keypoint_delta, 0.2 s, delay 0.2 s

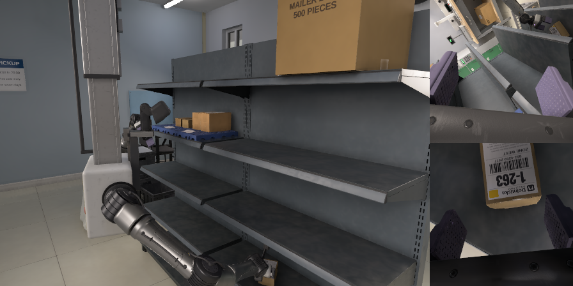R 220 825 1185, 25 66 70, 94 1 -35, 94. L -365 247 1502, 46 49 -74, 25 73 63, 94. Base. Camera 915, 0 18 98, 100 0 0

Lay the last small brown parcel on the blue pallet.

R522493523499503498500502500 L500500500 B500500500
